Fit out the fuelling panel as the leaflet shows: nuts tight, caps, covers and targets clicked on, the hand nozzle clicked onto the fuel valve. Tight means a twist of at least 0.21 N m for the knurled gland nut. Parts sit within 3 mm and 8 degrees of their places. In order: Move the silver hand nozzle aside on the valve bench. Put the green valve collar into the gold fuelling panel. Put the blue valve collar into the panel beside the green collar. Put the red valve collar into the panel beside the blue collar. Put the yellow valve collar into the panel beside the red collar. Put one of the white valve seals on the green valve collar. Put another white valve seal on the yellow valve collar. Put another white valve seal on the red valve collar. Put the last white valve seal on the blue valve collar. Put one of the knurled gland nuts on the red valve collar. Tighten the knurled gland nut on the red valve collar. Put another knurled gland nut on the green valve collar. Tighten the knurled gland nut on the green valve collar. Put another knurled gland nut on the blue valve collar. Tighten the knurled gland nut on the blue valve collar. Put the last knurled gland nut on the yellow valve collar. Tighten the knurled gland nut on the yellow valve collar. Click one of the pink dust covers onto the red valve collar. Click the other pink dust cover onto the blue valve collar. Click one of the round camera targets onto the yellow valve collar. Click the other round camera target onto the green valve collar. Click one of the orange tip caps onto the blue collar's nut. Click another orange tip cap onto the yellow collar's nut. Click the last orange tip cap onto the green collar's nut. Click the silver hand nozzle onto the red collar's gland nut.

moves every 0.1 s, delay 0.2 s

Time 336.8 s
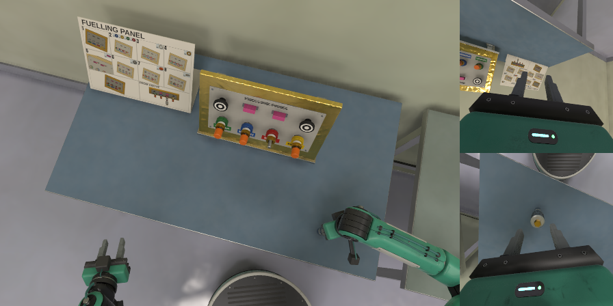C574 R582792270501600500403501474056e664754228 L416766261493564576400500491038e375694145

hold
hold
hold
hold
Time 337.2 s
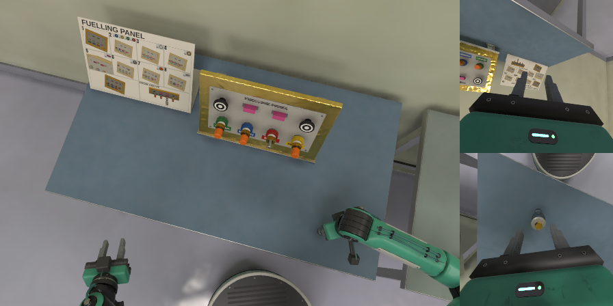C574 R583792270500600500403500474056e665754228 L417766260493564576400500491038e375694145

L502499499
hold
hold
hold
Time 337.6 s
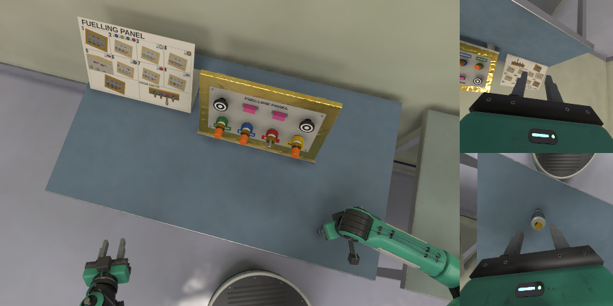C574 R583792270500600500403500474056e665754228 L417766260493564576400500491038e375695145

R499507499
R498515499
R498518499
R498519499
R499527499
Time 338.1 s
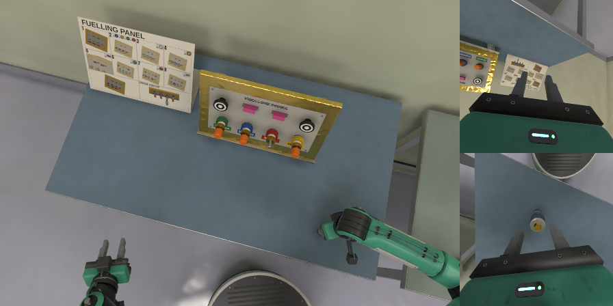C574 R582796270500600500403500475056e664755227 L417766260493564576400500491038e375695145

R500534499
R501531498
R501521498
R501510499
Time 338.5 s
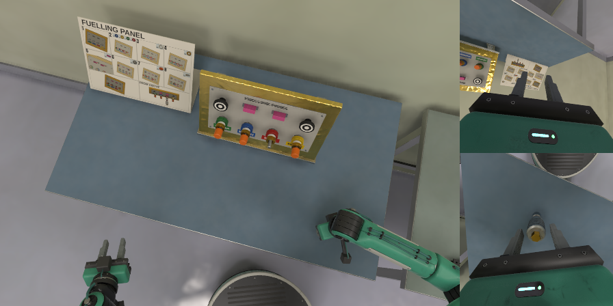C574 R582809270500600500403500475056e663759224 L417766260493564576400500491038e375695145

hold
R500500499
R500500499500500500460
R501499499500500500460
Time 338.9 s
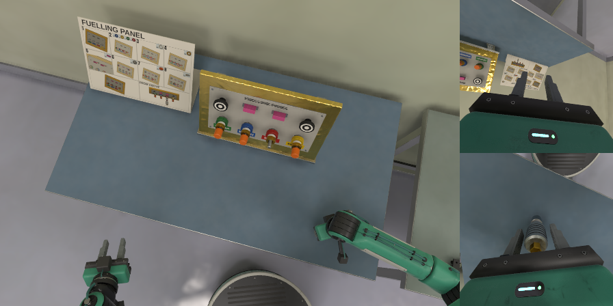C574 R581813270500600500403500475056e662760223 L417766260493564576400500491038e375695145

R501499499500500500460
R501499499500500500490
R500499499500500500490
R500499500500500500490
hold
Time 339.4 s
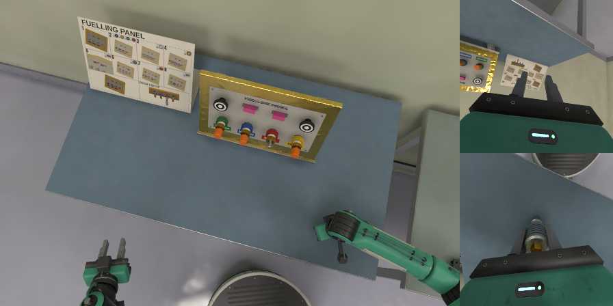C574 R582813270500600500403500475037e662760223 L417766260493564576400500491038e375695145

R501499499
hold
hold
hold
hold
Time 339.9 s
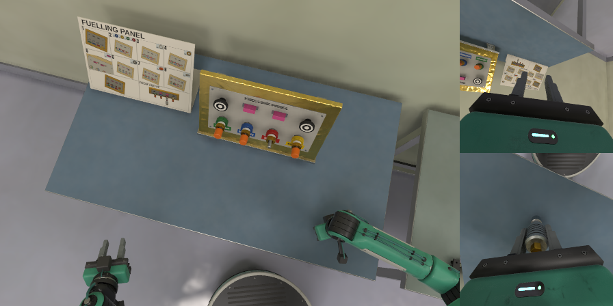C574 R581813270500600500403500475037e662760223 L417766260493564576400500491038e375695145

R501484500502500500500
R499469502504501499500
R491465508510504498500
R481471513515506497500
R475478518517507497500
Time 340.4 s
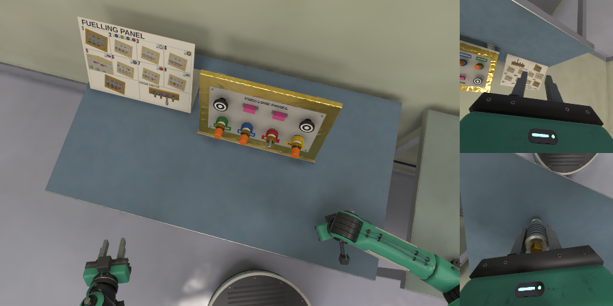C574 R580803271502600507403503477037e662759226 L417766260493564576400500491038e375695145

R472483520518508497500
R471485520518508497500
R471485519519507498500
R471484519519506499500
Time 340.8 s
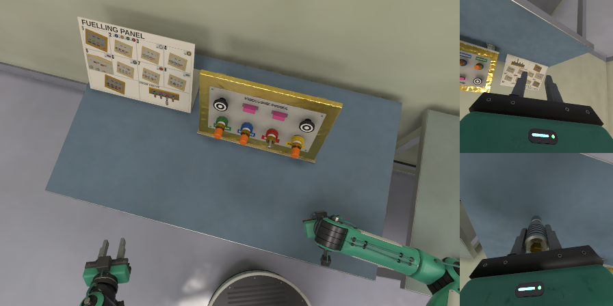C574 R568796280509595531401512491037e650763234 L417766261493564576400500491038e375695145

R471484519519506499500e469504518
R471484520519506499500e468502518
R471484520519506500500e468503516
R471483519519506501500e467503515
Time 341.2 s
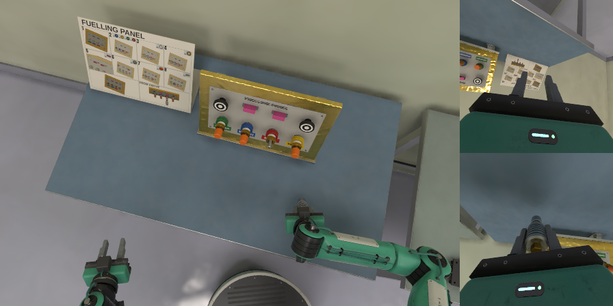C574 R556789289515582555401515504037e636765241 L417766260493564576400500491038e375694145

R471483519519505501500e468501514
R470482519519504501500e467499514
R470483518519504501500e467498513
R470482518519504502500e468497512
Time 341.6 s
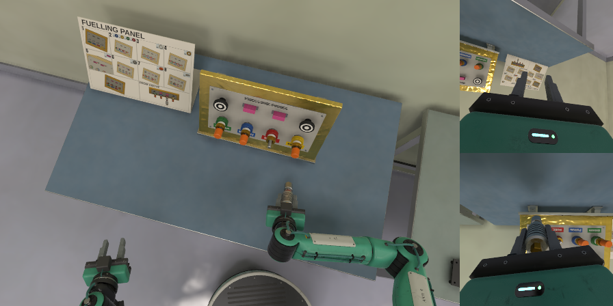C574 R543782298520564574402511516037e622766247 L417766260493564576400500491038e375694145

R471482519519504502500
R473484522519503502500
R477488525518502502500
R490495526513501502500
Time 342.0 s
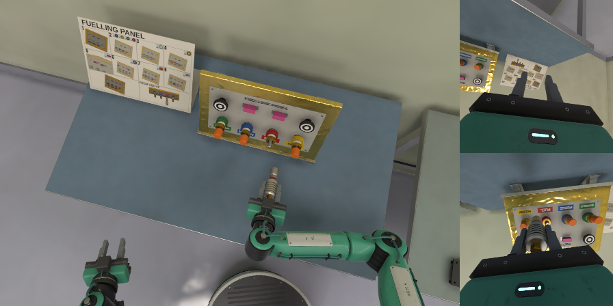C574 R530775307524542587403503525037e609765252 L417766260493564576400500491038e375694145

R502502524507500501500e499495505
R506504515e503496503
Re501498501
hold
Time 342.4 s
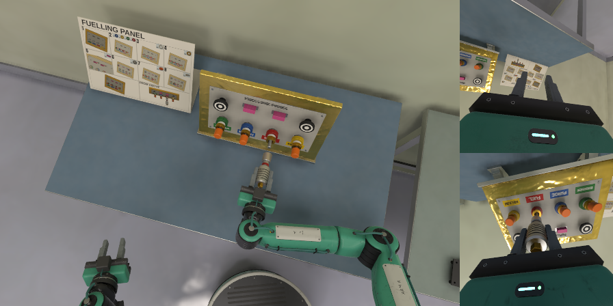C574 R527775317524531592403499526037e606763254 L417766261493564576400500491038e375695145

hold
hold
hold
R502499499
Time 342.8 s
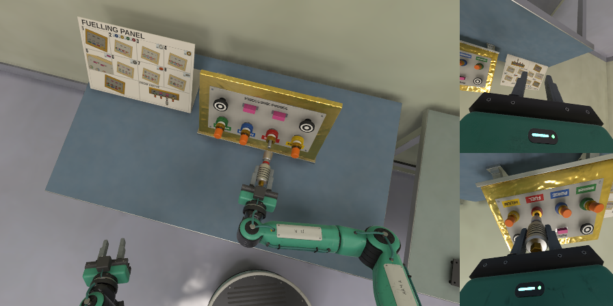C574 R527775316524531592403499526037e607763254 L417766260493564576400500491038e375694145

R503499499
hold
hold
hold
R500499503500500501500
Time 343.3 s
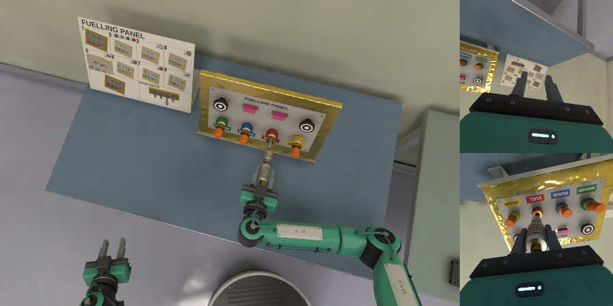C574 R528775317524531592403499526037e607763254 L417766260493564576400500491038e375694145

R501500508
R502501509
R503501508
R504501508
R504501508
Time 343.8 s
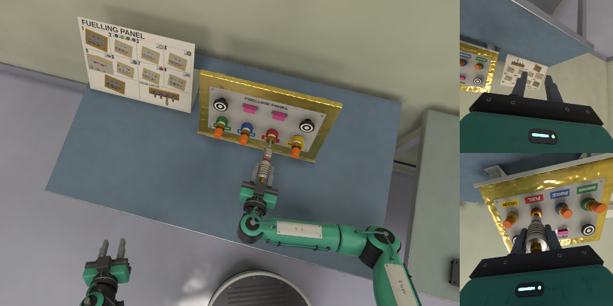C574 R528776320524532592403498526037e607763254 L417766261493564576400500491038e375694145

R503501505
hold
hold
R503501505
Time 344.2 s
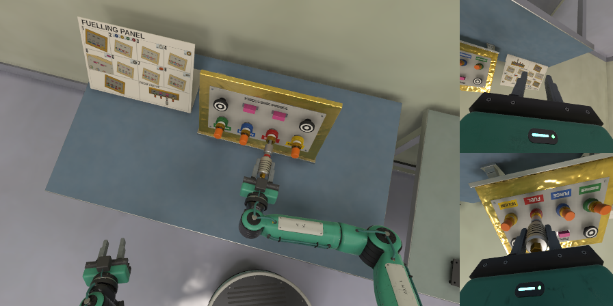C574 R529777323524532592403498526037e607763254 L417766260493564576400500491038e375694145

R505503510
R506504515e500495504
R506505516
R506504514
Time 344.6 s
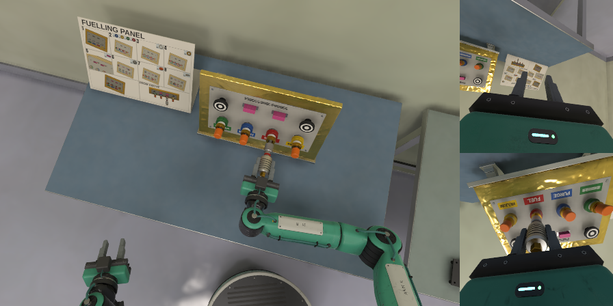C574 R529778325524531592403498526037e607762255 L417766260493564576400500491038e375694146

hold
R505503510
hold
hold
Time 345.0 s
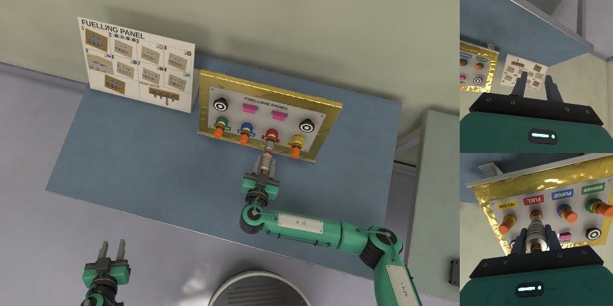C574 R530778326524531592403498526037e607762255 L417766260493564577400500491038e375695146

R503501505
R502500501
R501499498
R501498496
R501498495
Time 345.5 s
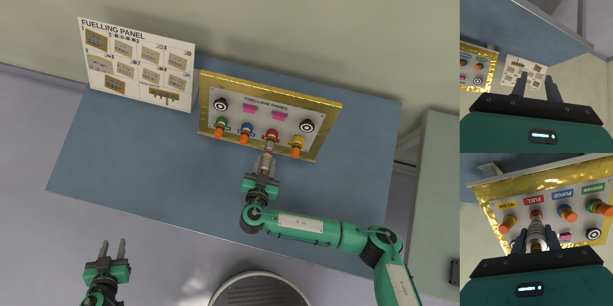C574 R530778326524531592403498526037e607762255 L417766261493564576400500491038e375695146

hold
hold
hold
R501499498
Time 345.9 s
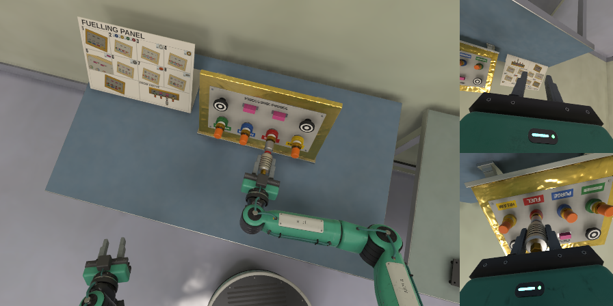C574 R530778326524531592403498526037e608762255 L417766261493564576400500491038e375694145

R501499499499501500513
R502500500
R501500500
hold
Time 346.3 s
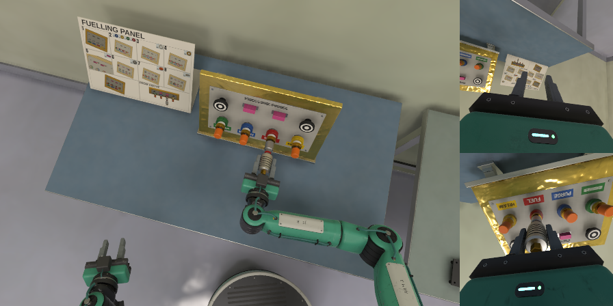C574 R530778326524532592404498526050e607762255 L417766260493564576400500491038e375694145

R500498497
R498494484e499500500
R494489470e497502499
R491486460e494505497
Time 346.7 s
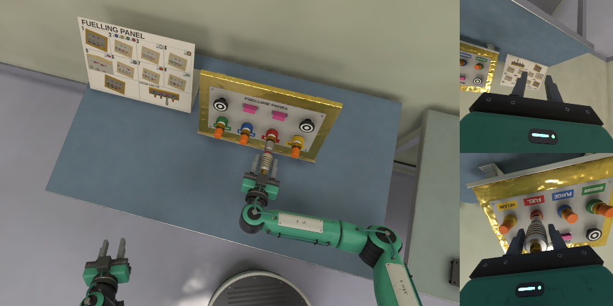C574 R529778325525532591404498526050e607762254 L417766261493564576400500491038e375694145

R492483457500500500507e493505497
R505478463497499501500e505501498
R520475474494498501508e519497500
R534475485493497501500e531493501
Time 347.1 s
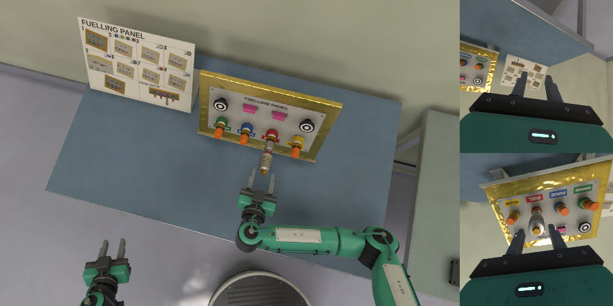C574 R526772309523533591403498525057e607764253 L417766260493564576400500491038e375694145

R542477492493497501505e539491499
R547480495493498501500e544491495
R548486494494498501500e546491491
R549493491e548493486
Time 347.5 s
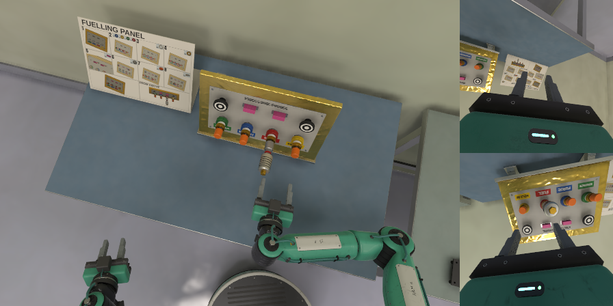C574 R540762303519542589402499521070e623760252 L417766261493564576400500491038e375694146

R550497489501501500500e548493482
R549490488506503499500e543491482
R544480488509505498500e536489486
R533477490509505498500e524489492
